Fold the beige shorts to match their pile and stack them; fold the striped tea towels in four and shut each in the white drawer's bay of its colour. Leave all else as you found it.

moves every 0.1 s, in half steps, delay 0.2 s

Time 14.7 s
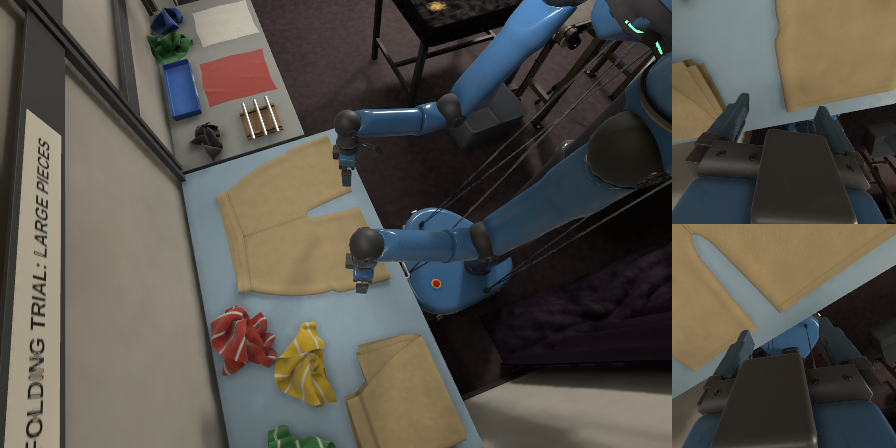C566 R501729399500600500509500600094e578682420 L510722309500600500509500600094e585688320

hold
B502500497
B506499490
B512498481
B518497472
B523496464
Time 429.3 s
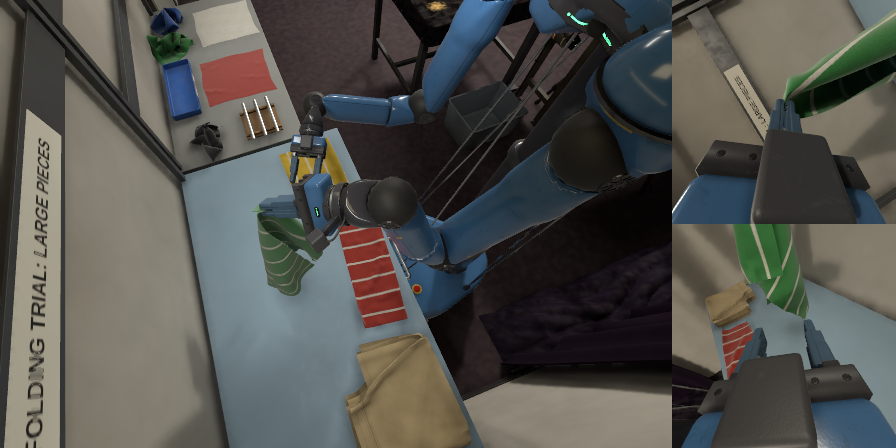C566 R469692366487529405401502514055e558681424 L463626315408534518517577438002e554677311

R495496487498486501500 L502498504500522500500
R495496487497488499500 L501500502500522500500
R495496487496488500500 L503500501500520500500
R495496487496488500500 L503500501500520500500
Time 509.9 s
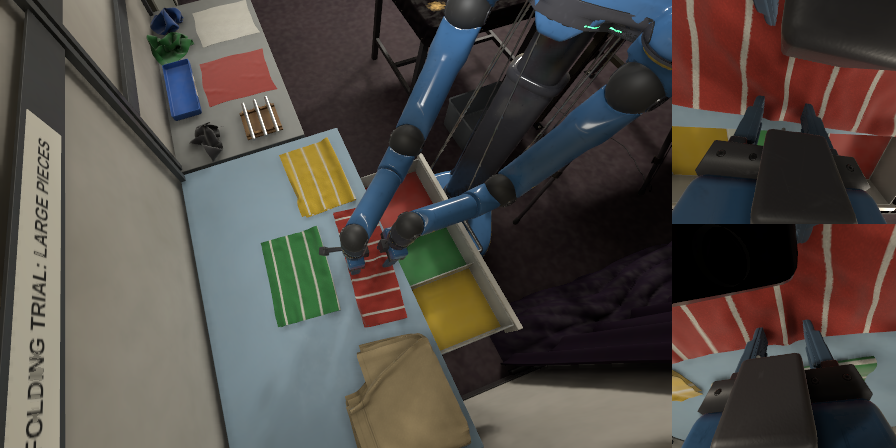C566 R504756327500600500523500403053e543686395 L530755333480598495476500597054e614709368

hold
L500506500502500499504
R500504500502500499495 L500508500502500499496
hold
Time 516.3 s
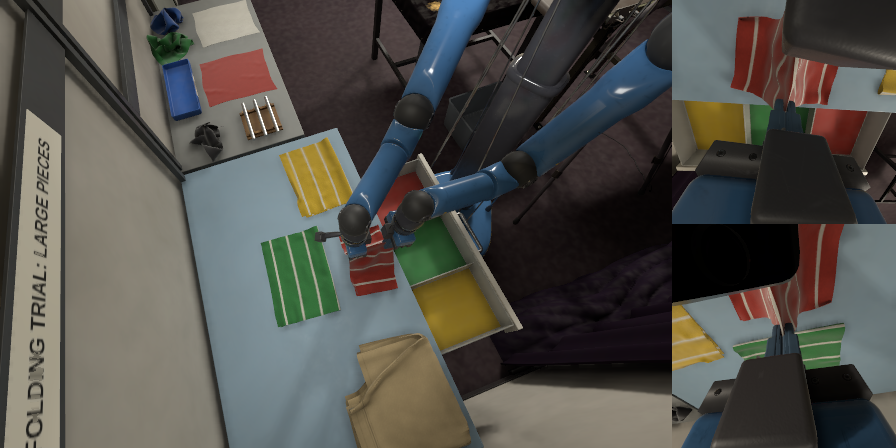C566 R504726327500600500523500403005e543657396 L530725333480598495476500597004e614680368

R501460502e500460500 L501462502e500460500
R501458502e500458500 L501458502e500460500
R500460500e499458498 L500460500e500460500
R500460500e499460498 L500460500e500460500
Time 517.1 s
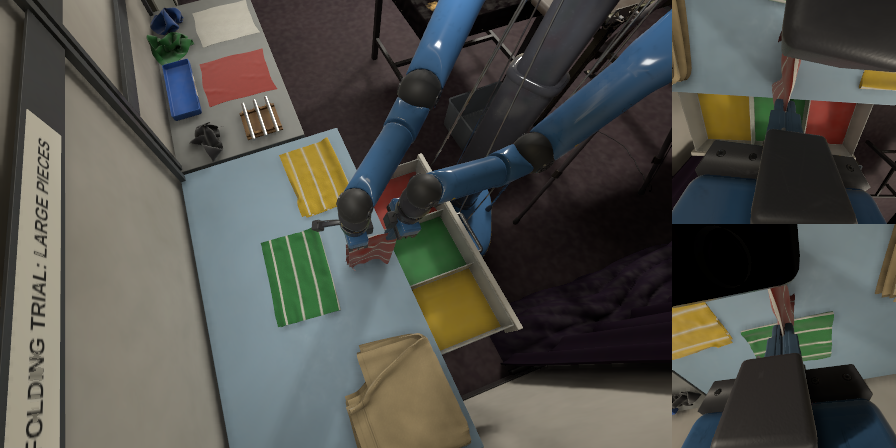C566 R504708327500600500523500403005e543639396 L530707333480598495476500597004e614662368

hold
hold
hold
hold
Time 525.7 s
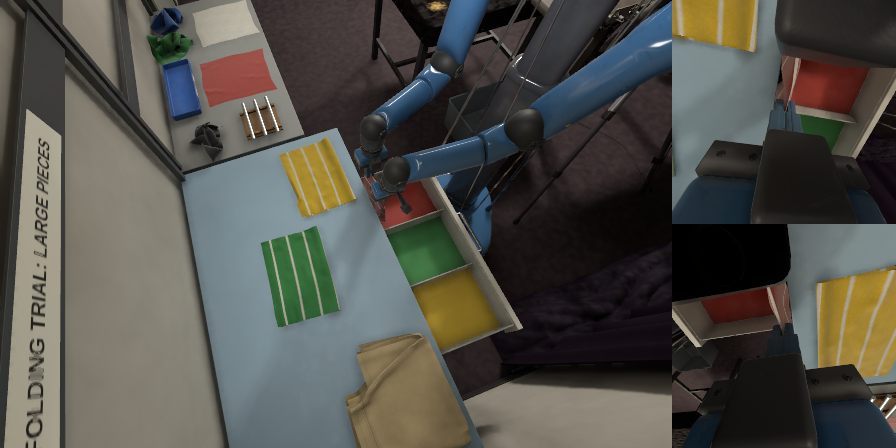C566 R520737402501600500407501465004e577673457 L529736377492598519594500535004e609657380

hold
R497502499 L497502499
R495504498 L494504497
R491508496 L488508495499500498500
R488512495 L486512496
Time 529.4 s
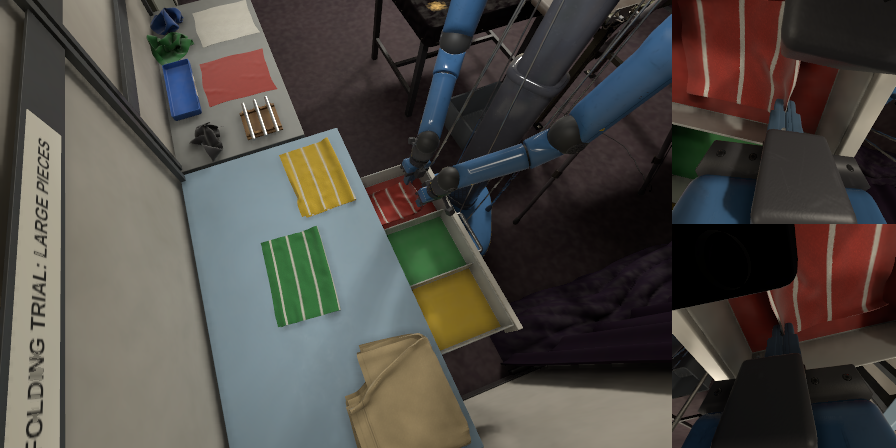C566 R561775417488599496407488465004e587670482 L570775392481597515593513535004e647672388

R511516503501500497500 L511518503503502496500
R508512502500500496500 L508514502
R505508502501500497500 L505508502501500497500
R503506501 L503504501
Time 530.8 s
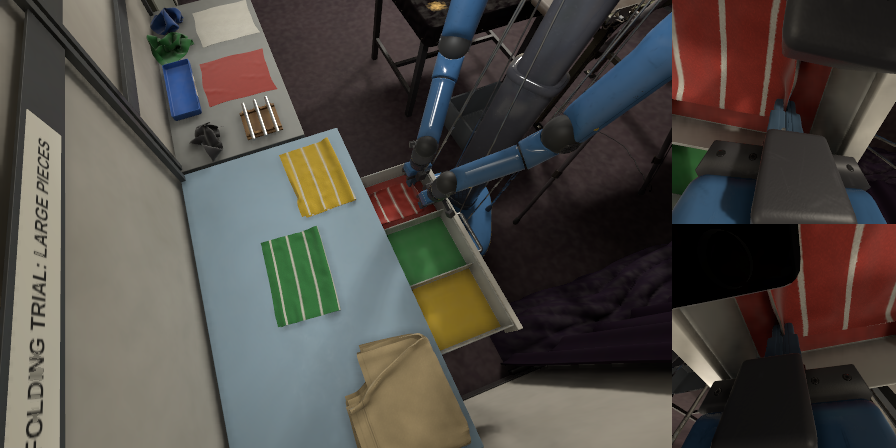C566 R565781418495600498407494465005e585671478 L574781394487598517593506536004e641671388

R508502502502500495500 L506500503501500497500
R511500503 L512500505502500495500
R512498505501500497500 L514500504502500495500
R512498505502500495500 L514500504503500496500
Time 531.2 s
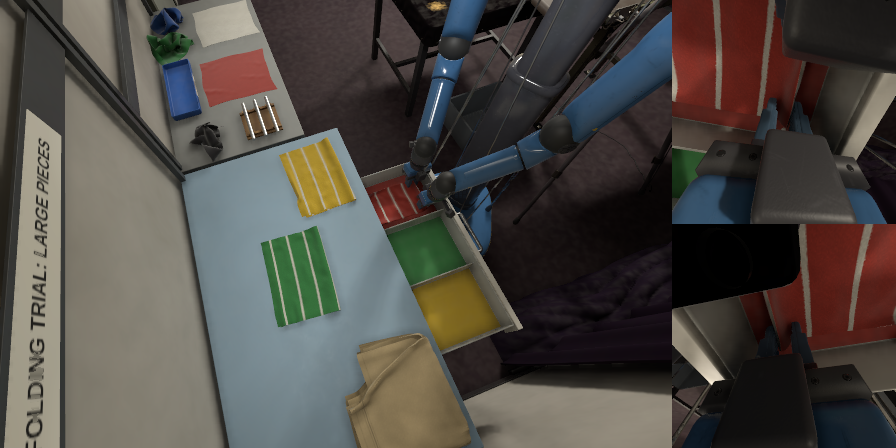C566 R566782419498600499406497465022e585671478 L575781394489598518593504536022e641671387

R513500502 L514500504503500496500
R511500503501500497500 L509498504
R509496504 L508496502
R505490502 L507492501
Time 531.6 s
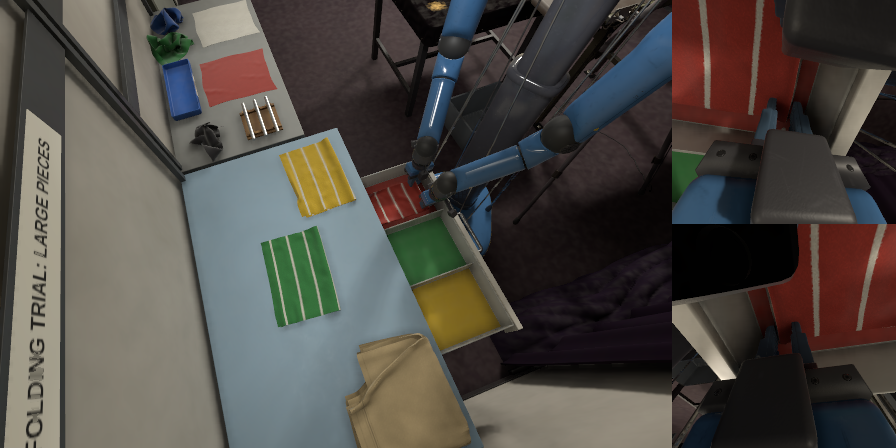C566 R569782420500600500406500465022e585671478 L578781395492598519593500536022e642671388

R503484501 L505484502
R501476502499500503500 L501474502498500501500
R499464498 L498466501497500504500
R495452498498500505500 L492454498497500506500
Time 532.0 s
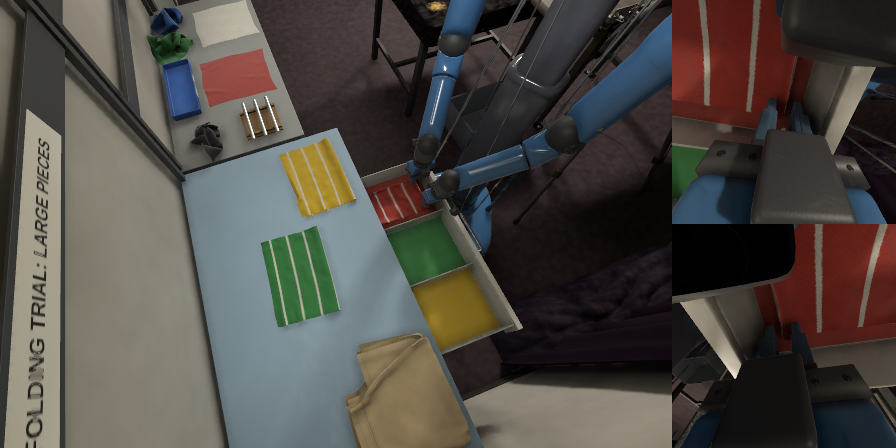C566 R570779420500600500406500465022e585671480 L579779395492598519593500536022e645672388

R489444497498500508500 L491444496498500508500
R486442496496500509500 L488440495498500508500
R485444494498500508500 L485444494498500508500
R486456496499500507500 L485456497499500507500
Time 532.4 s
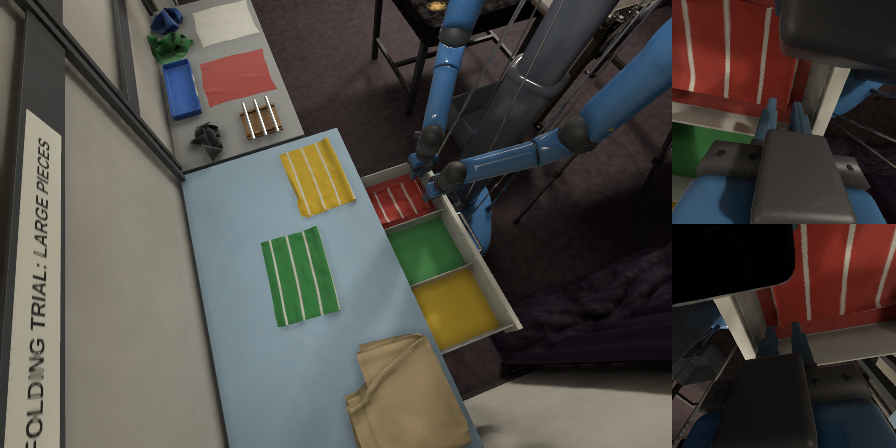C566 R568768420496600498407495465022e586669487 L577768395487598517593506536022e654673388

R489470497498500505500 L489470497498500505500
R495486498 L494484497
hold
R499500498
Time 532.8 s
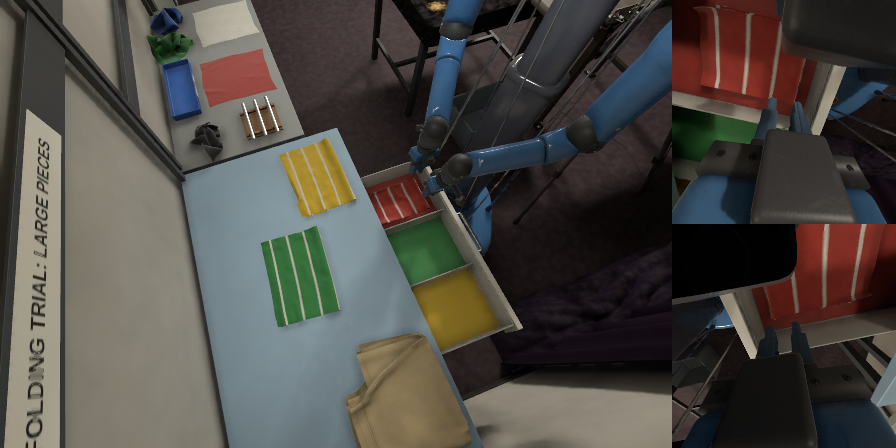C566 R566759419491600497407490465022e587667491 L575759394483597516593511536022e659673389

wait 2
R495496498500498500500 L497498499500498500500
R488494495501496502500 L494496494500494500500
R478490494499492503500 L489490488498488501500
R469484489499486503505 L485486481498484501505
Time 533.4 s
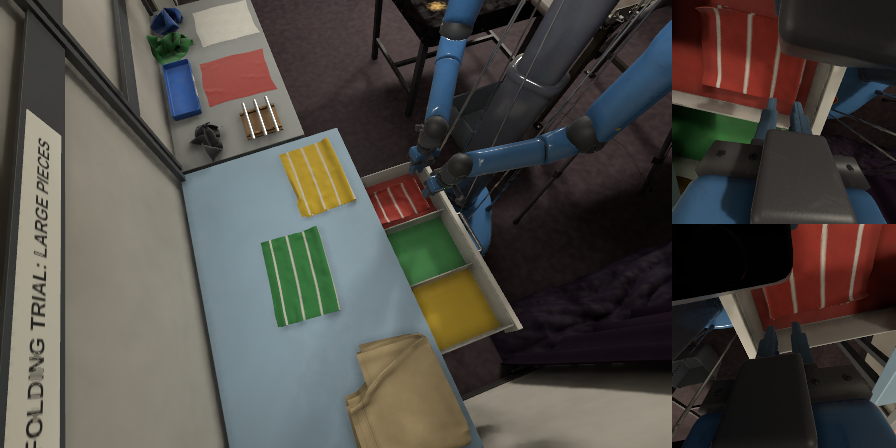C566 R565759418491600497407490464022e588668491 L574759394483597515592511537022e659673389

R460480485500482504500 L479484475499480503500
R451478481500480504509 L473482471497476504509
R445476478500476504500 L471480468496472502500
R441476475501474506513 L469480467496470502504
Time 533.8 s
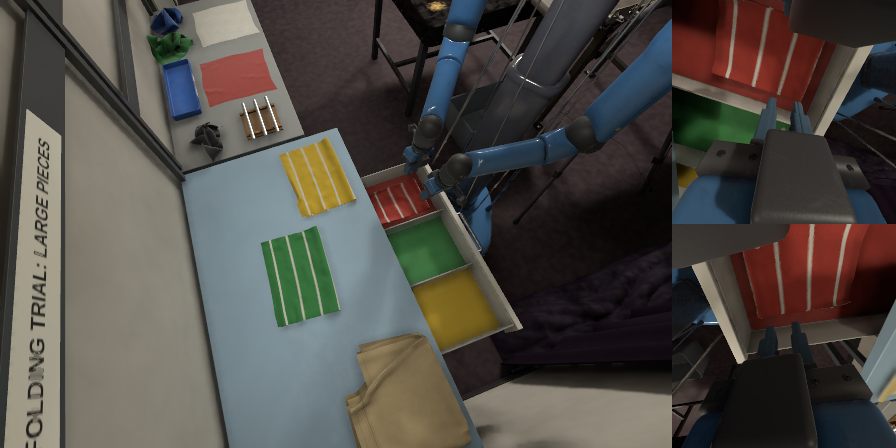C566 R557755416489599495412488454022e591668487 L570756389479597512586512549031e658673389

R440480473501474506500 L467482463497468504500
R439482472501474506503 L466482462498468505505
R439482472502472508500 L464484463498468505500
R438484470502472508504 L464484463498468505503
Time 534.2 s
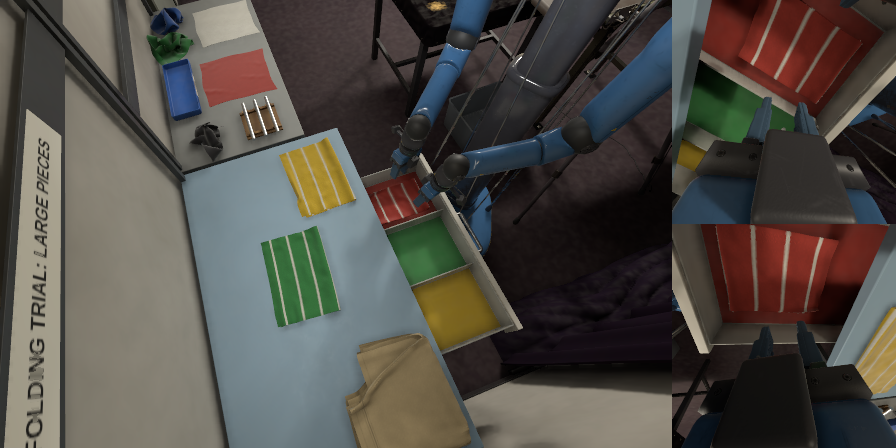C566 R544750410486599493424485437039e591671478 L563751381475597504572515568040e654673388

R440486469501472506500 L461484462501468506500
R441484466501472506504 L461486462503468505504
R441486466502472508500 L461486462504468507500
R438488465502472508504 L460488460502468508504
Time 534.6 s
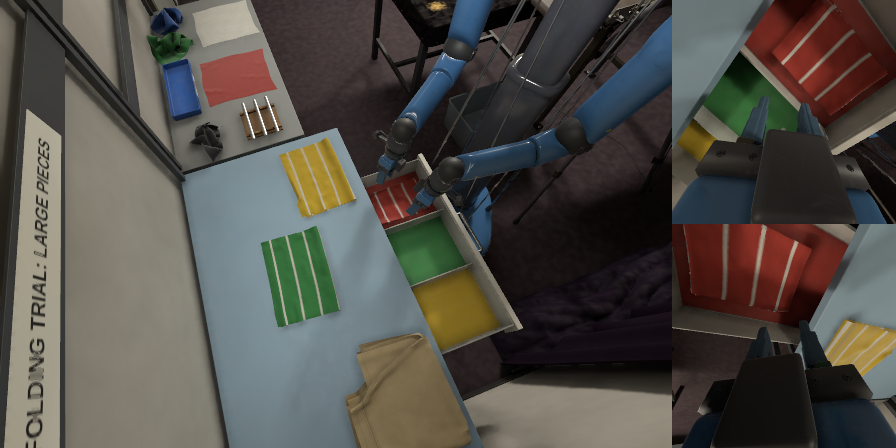C566 R532747403484598491438482424043e588672471 L556748373471596498555518582043e650672387

R438490465504472507500 L458488461502468508500
R437490464504470507504 L458490461504470507504
R436492462504470507500 L457494462507470508500
R435496460504470507504 L455496463507472508504
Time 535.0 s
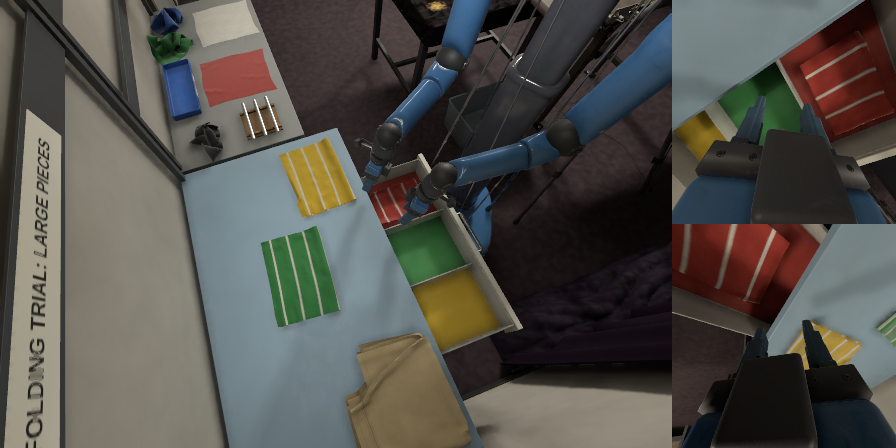C566 R517745394481597489460481410055e579673459 L546745364467594492529518594055e640671384

R434498458504470507500 L454498461507474510500
R432498457502470508500 L454498461507474510500
R431498456501470506500 L455498463509476509500
R431498456503470505500 L453498464509476509500
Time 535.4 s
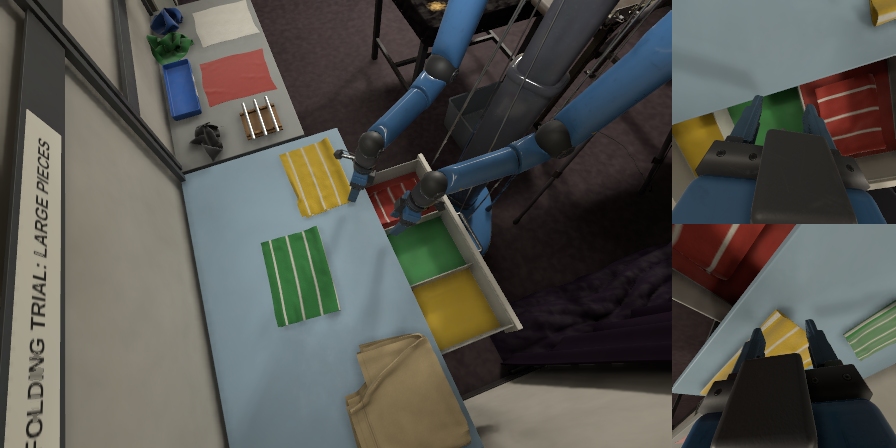C566 R504744386479597487480482404059e571672451 L537745356463592490510514598059e633669381

R429498457504470507500 L453500464508478507500
R432498457504472507500 L454500466507480508500
R437496459503474505500 L458498468507480508500
R443496462503476505500 L462498473508482507500
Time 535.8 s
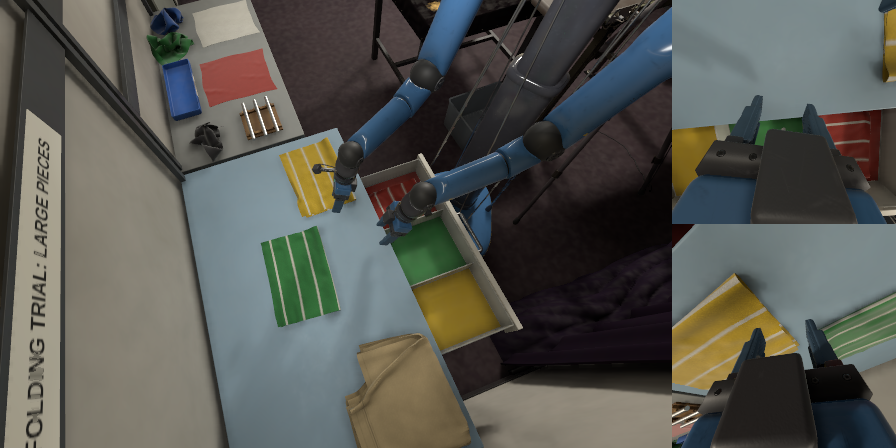C566 R488744376478596484504484401059e558667439 L527745347459591489491508599059e622664377

R453498468502480504500 L470498478506486506500
R464498476502486504500 L476498481505490504500
R475496484502490504500 L483498489502492504500
R485498490501494502500 L490498494501494502500
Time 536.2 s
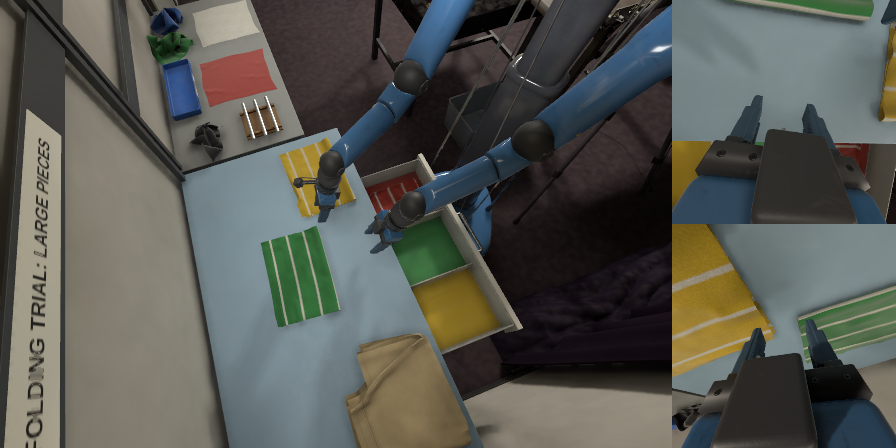C566 R476744368478596482523487403059e544659428 L518745341456589488477502597059e612657372

R494498497 L497500499
hold
hold
hold
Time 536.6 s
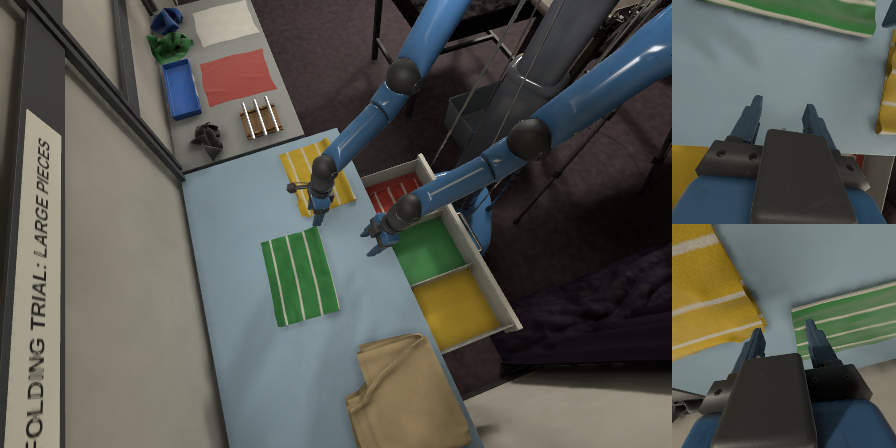C566 R472744365477596482528488405059e540655425 L516745339455588488473500596059e608654370

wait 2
R500500500
L500498500
Re505512504 Le505512502
Le511520503
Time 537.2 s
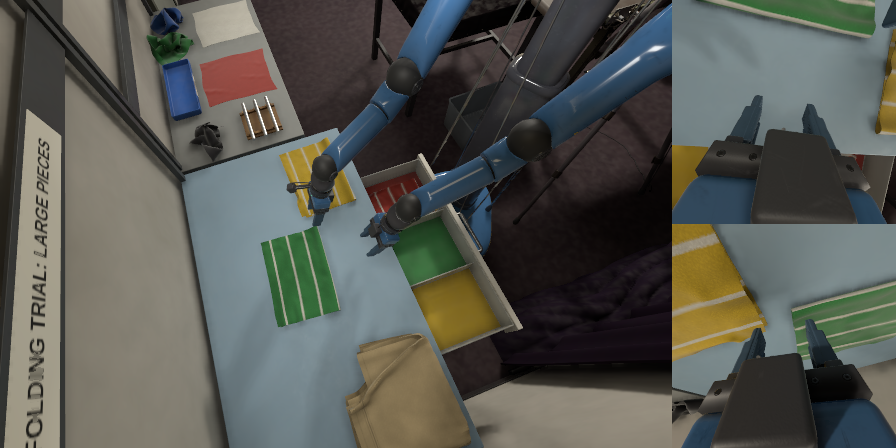C566 R472744365477596482528488405059e540655425 L516745339455588488473500596059e608654370

Re506522506 Le511524503
Re506522506 Le511524503
Re508526507 Le514528504
R500498500e508530507 Le514532504
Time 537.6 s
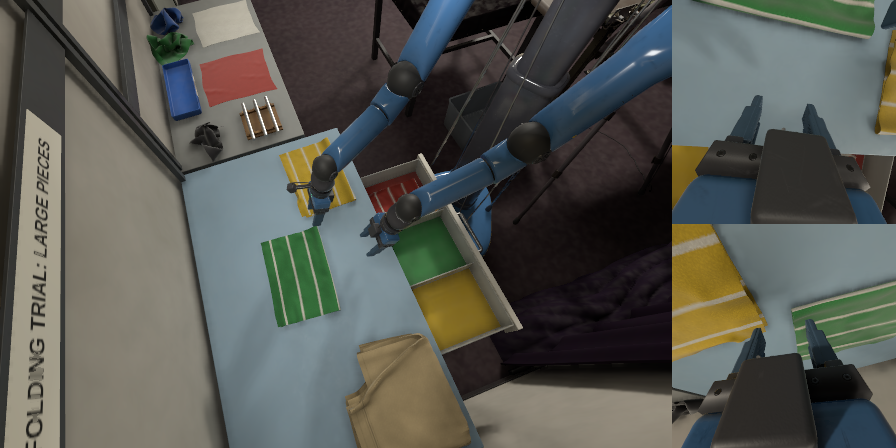C566 R472744365477596482528488405059e541658426 L516745339455588488473500596059e610657371

Re508532507 L500498500e514534504
Re508534507 Le514536504
Re506536506 Le511538503
R500498500e506538506 Le511540503
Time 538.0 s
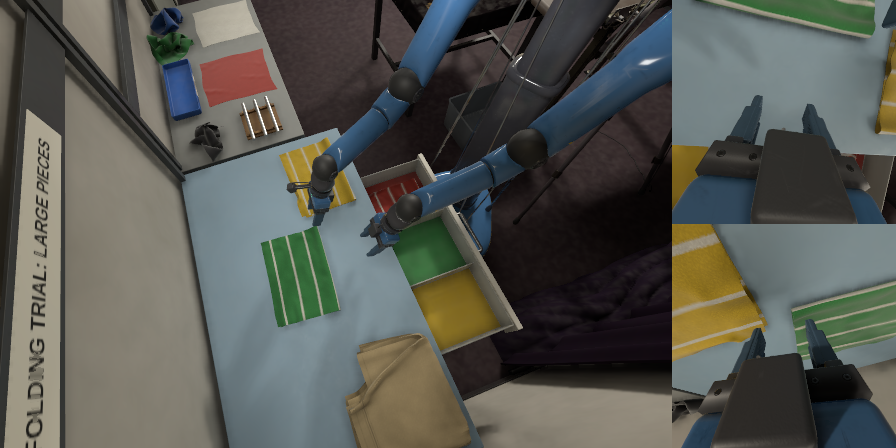C566 R472744365477596482528488405059e542665427 L516745339455588488473500596059e613665372

Re506540506 Le511542503
Re506542506 Le509542504
Re505542504 Le508544502
Re504542503 Le508544502
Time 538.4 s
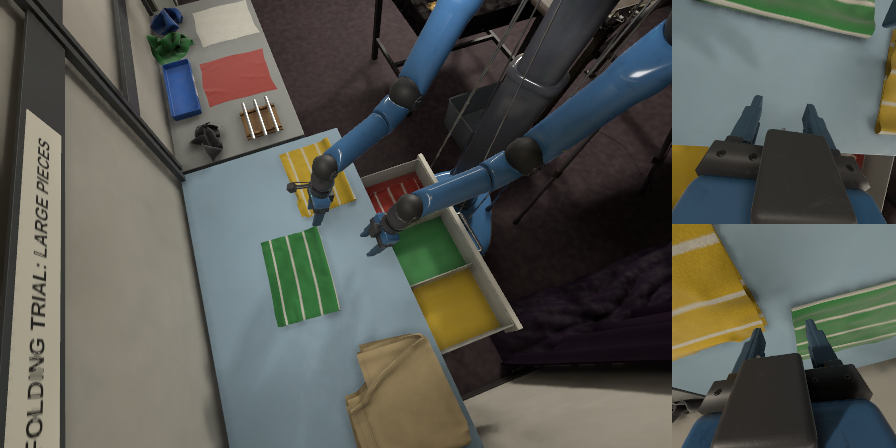C566 R472743365477596481528488405059e544673428 L516745339455588488473500596059e615674373

Re502542504 Le505544502
Re501542502 Le503542501
Re500540500 Le503542501
Re500540500 Le500540500
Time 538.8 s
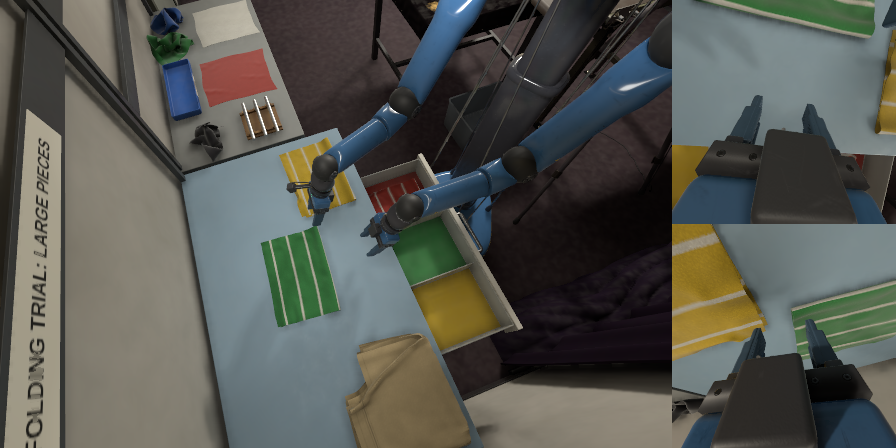C566 R472743365477596481528488405059e545685429 L516745339455588488473500596059e617686373

Re499538498 Le500540500
Re497538499 Le500540500
Re496538497 Le497540499
Re496538497 Le497538499
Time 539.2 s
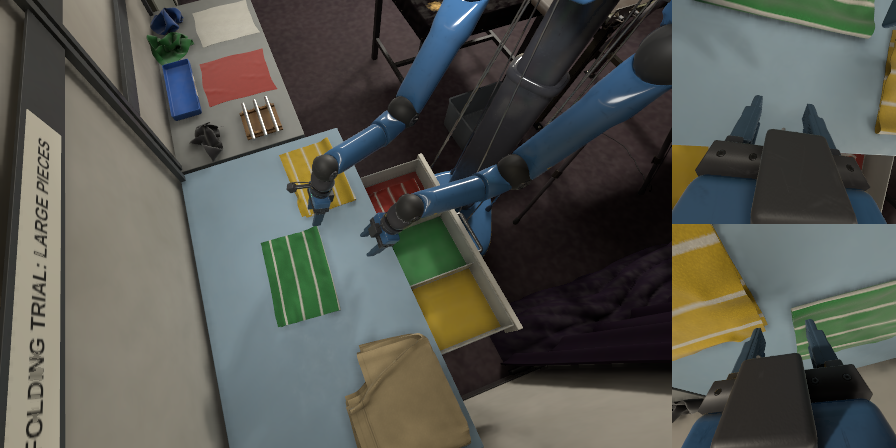C566 R472743365477596482528488405059e545692429 L516745339455588488473500596059e618693373

Re496536497 Le496538497
Re495536496 Le495536498
Re494536497 Le495536498
Re493534495 Le494536497
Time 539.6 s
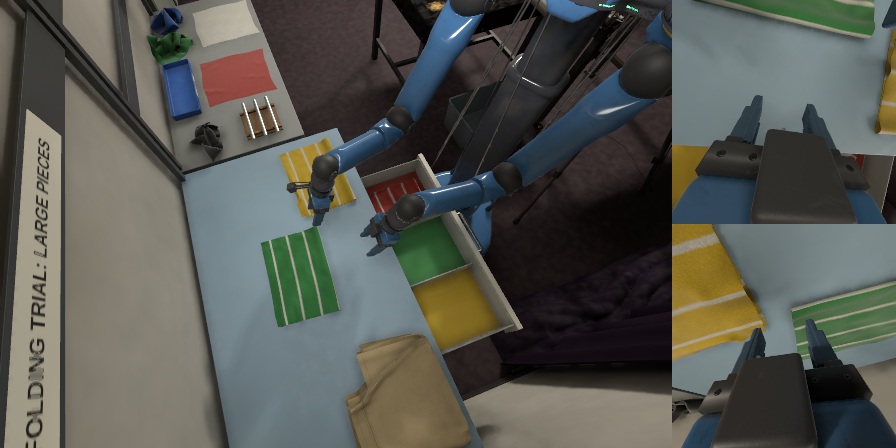C566 R472743365477596481528488405059e544700429 L516745339455588488473500596059e617701373

Re493534495 Le492536498
Re493534495 Le492536498
Re492534493 Le492534498
Re492532493 Le491534496
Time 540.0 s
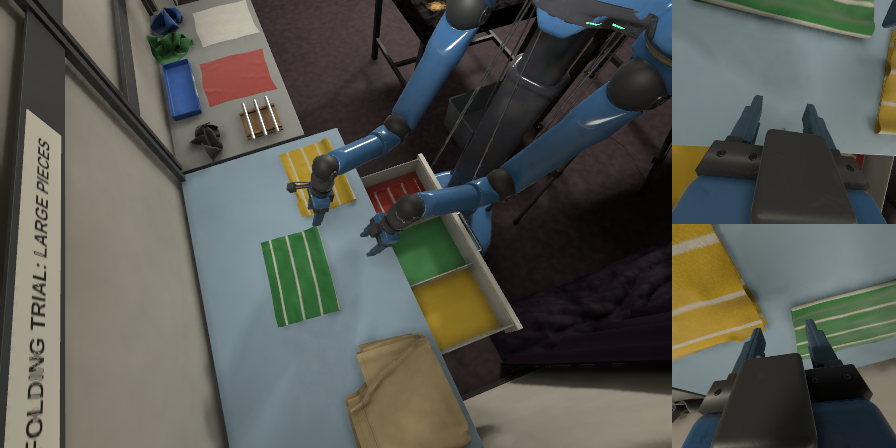C566 R472743365477596481528488405059e543708427 L516745339455588488473500596059e616710373

Re492532493 Le489534497
Re492532493 L500500500e489532497
Re492530493 Le489530497
R500500500e492524493 Le491524496
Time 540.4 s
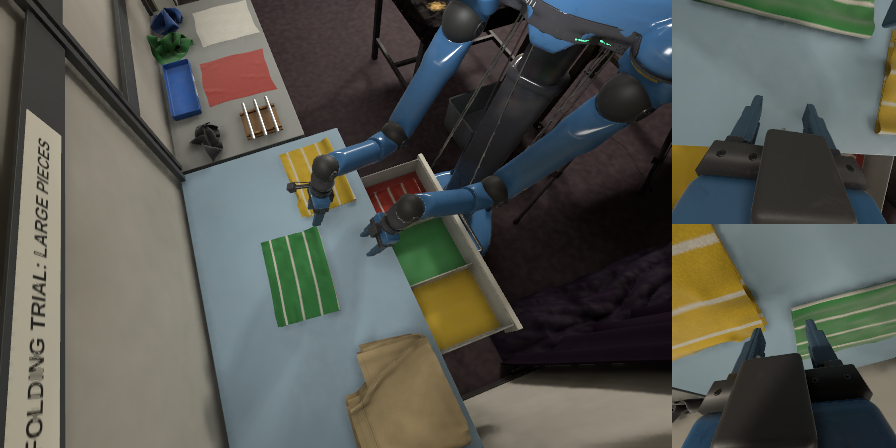C566 R472743365477596481528488405059e541717425 L516745339455588488473500596059e613719372

Re493520495 Le492520498
Re495516496 Le494516497
Re495514496 Le495514498
Re496512497 L500502500e495512498
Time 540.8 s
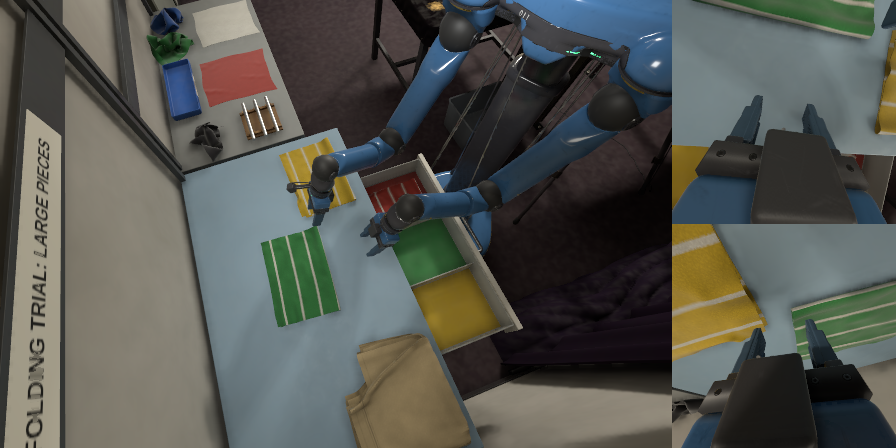C566 R472744365477596482528488405059e539721424 L516745339455588488473500596059e612723371

R500502500 Le496510497
hold
Re497506499 Le497506499
hold
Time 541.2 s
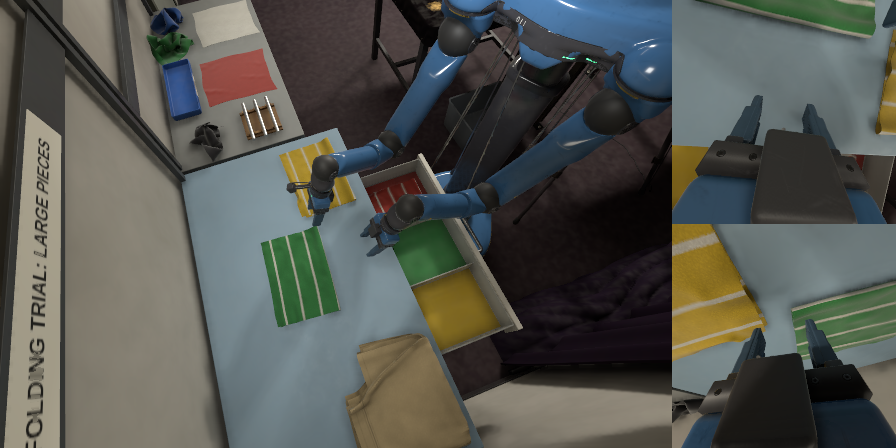C566 R472744365477596482528488405059e538724423 L516745339455588488473500596059e611726371

hold
hold
hold
L491500496
L477500492499500503500
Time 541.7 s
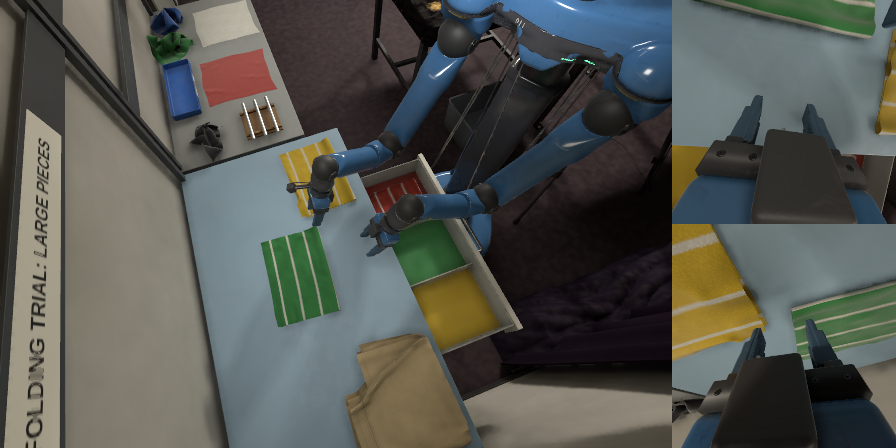C566 R472744365477596482528488405059e538724423 L516745339455588488473500596059e610727371

L460500485498500505500
L447500478498500505500
L441500475498500505500
L439500476498500505500
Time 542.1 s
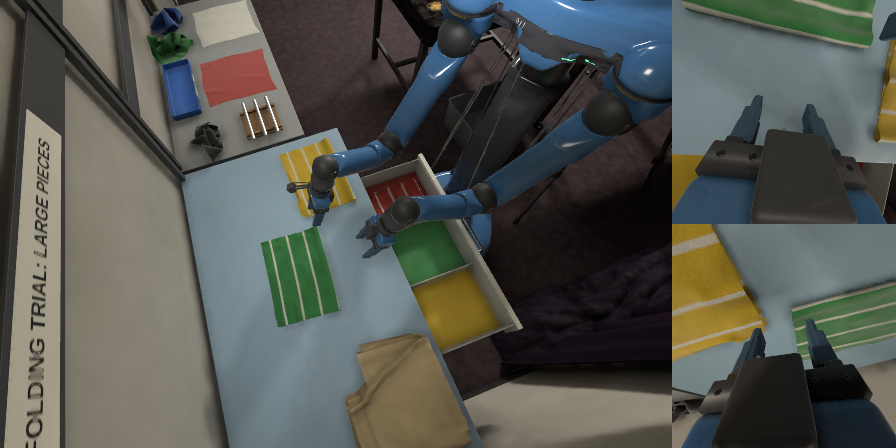C566 R472744365477596482528488405059e538724423 L511745337453587487473500596059e607724370

L439498476498500508500
L438498474498500508500
L438502474498500508500
L438504474497500511500
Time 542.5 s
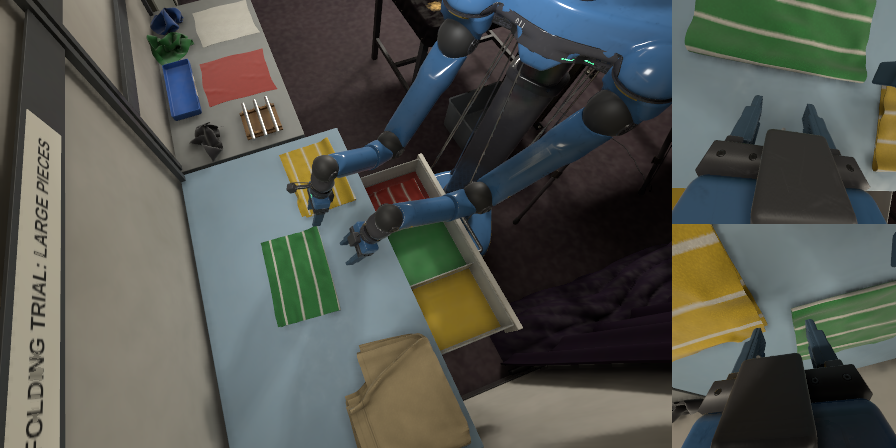C566 R472744365477596482528488405059e538724423 L497745331450585486473500596059e599716366

L442512477497500511500
L447520478498500508500
L462524484498500505500
L477526492
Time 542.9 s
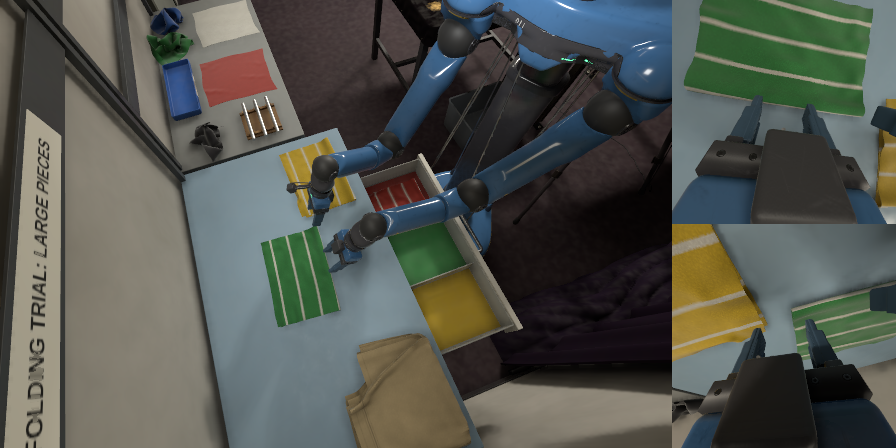C566 R472744365477596482528488405059e538724423 L484747326444582485473500596059e591706363

L489524497
L495516498
L499508498
hold
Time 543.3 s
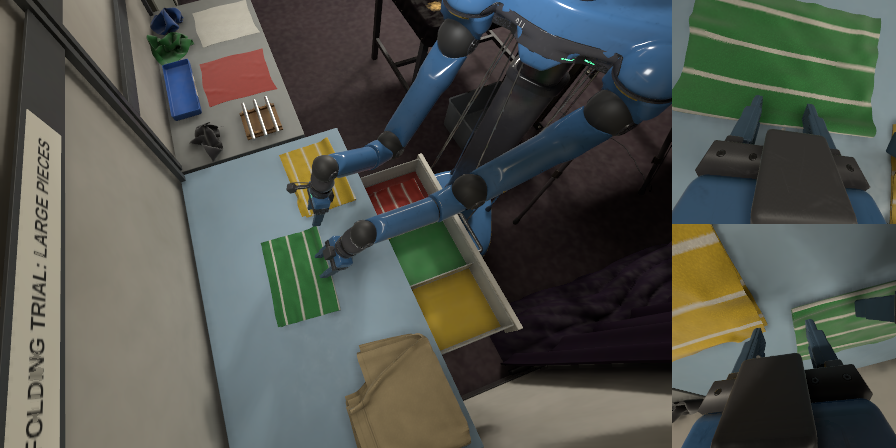C566 R472744365477596482528488405059e538724423 L477752323442580484473500596059e586697361

hold
hold
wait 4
L500502500
hold
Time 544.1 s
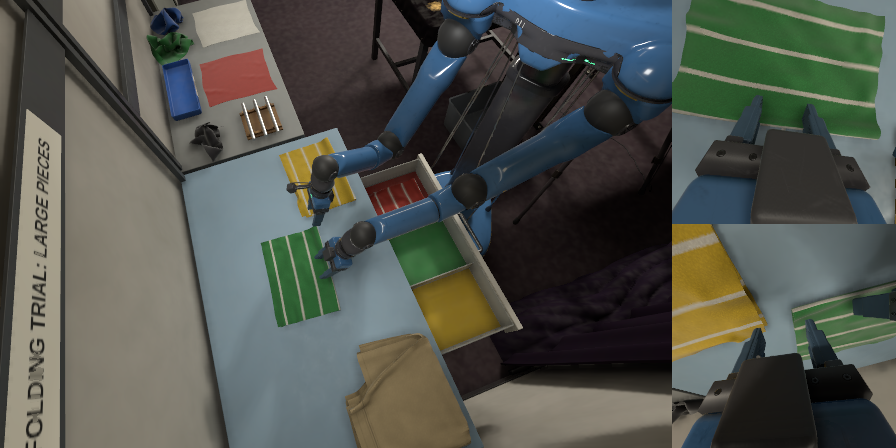C566 R472744365477596482528488405059e538724423 L477753323442580484473500596059e585696361

L500502500
L500504500
L500504500
L500506500
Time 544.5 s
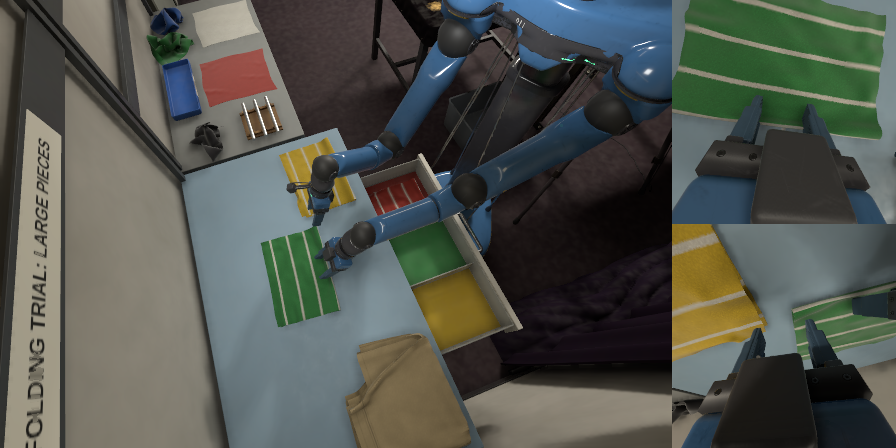C566 R472744365477596482528488405059e538724423 L477754323442580484473500596059e585696360

L502506499
L505506502
L511506503501500497500
L519506506502500495500
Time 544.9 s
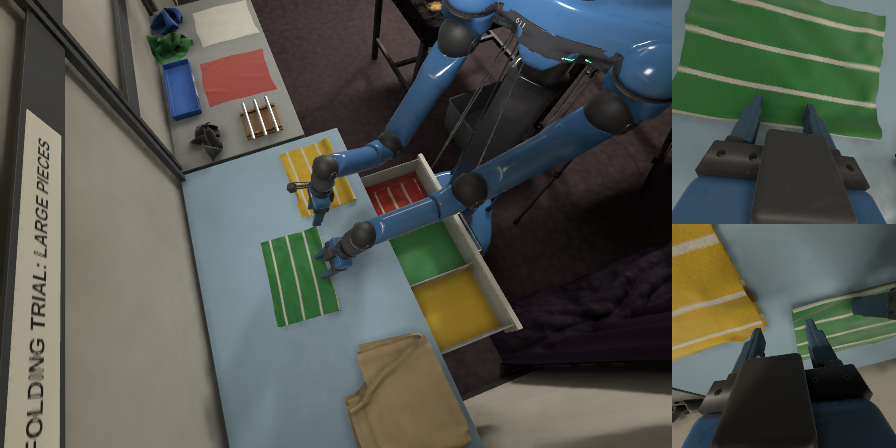C566 R472744365477596482528488405059e538724423 L477754323442580484474500596059e585695360

L524508507502500495500
L530510509502500492500
L536510512503500489500
L539512513503500489500
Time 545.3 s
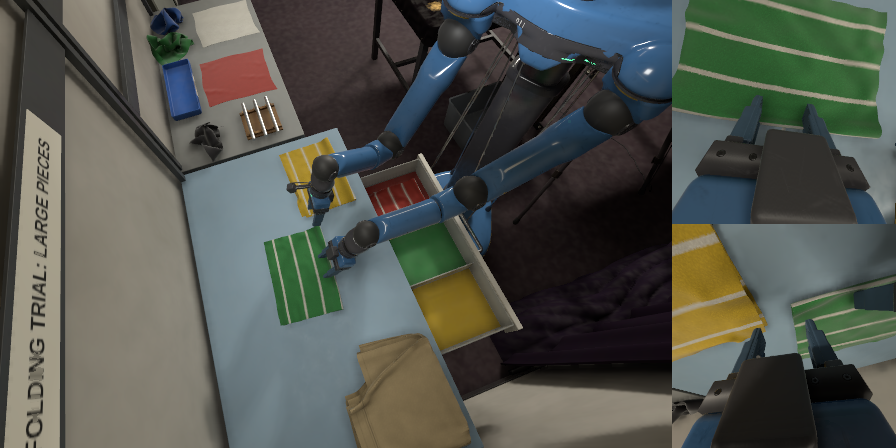C566 R472744365477596482528488405059e538724423 L481754324444581485474500596059e588701361

L540512515503500489500
L542514514504498486500
L543514516504498486500
L544514515504500486500
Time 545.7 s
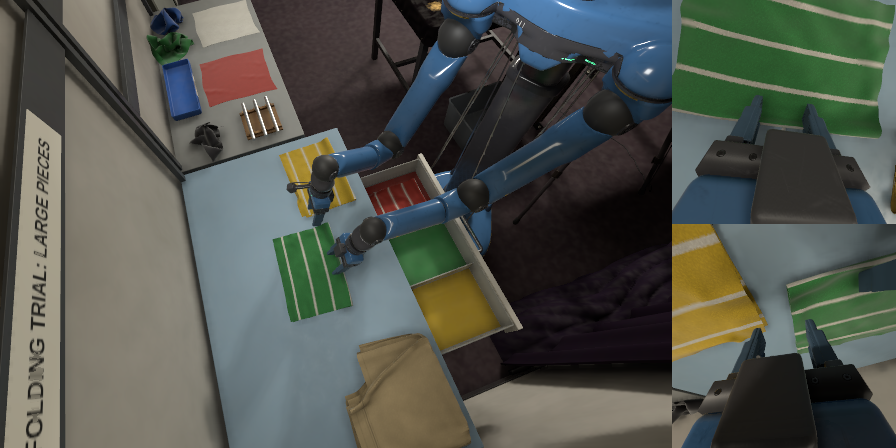C566 R472744365477596482528488405059e538724423 L489754327449585486473500596059e593708363

L544514515504500486500
L544512515504500486500
L544512515504500486500
L542510514504500486500
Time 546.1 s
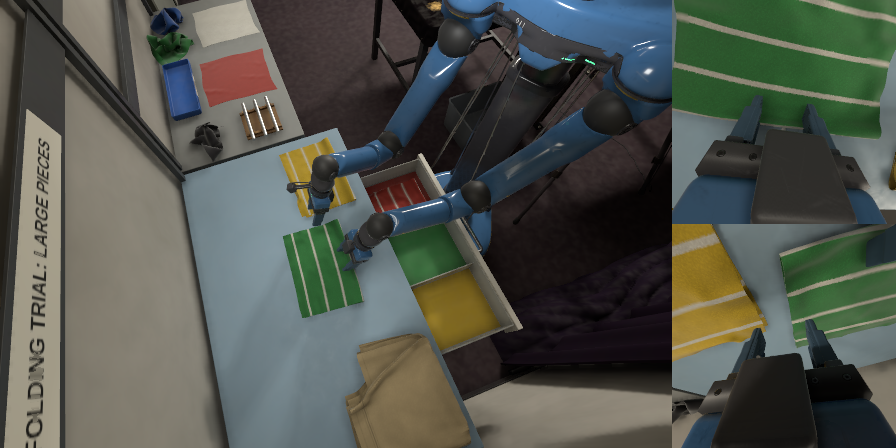C566 R472744365477596482528488405059e538724423 L497755330456589488473500596059e597713365

L543510516504500486500
L543508516502500487500
L544506515502500487500
L542506514505500488500
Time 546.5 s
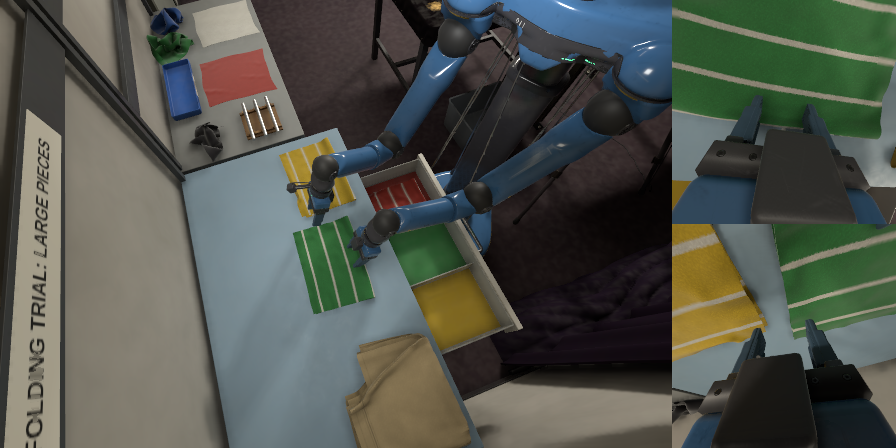C566 R472744365477596482528488405059e538724423 L506755333464593490473500596059e600717366

L542504514505500488500
L542504514502500487500
L539502513503500489500
L534502513503500489500
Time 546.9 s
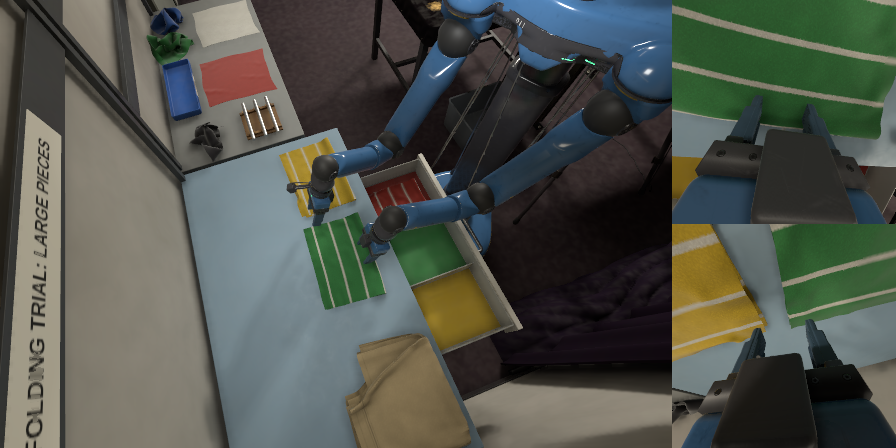C566 R472744365477596482528488405059e538724423 L515755336471595492473500596059e604721368

L531500511502500492500
L525500509501500493500
L519500506502500495500
L512500505
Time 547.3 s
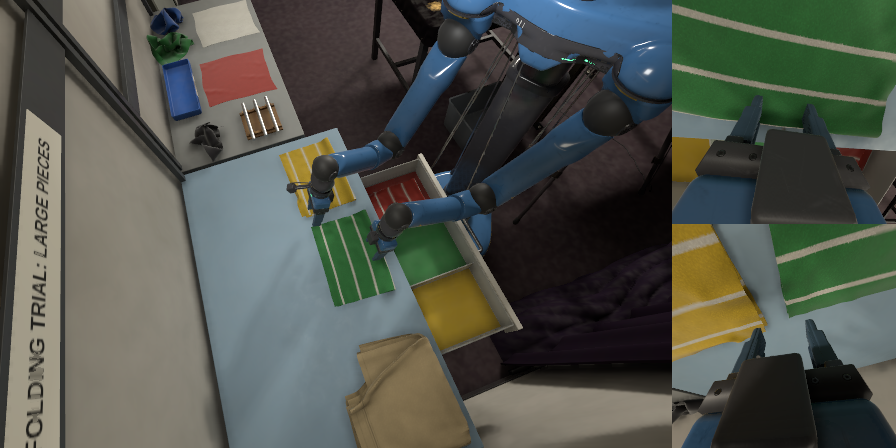C566 R472744365477596482528488405059e538724423 L522755339477597494473500596059e606723369

L505500502501500497500
L503500501
hold
hold
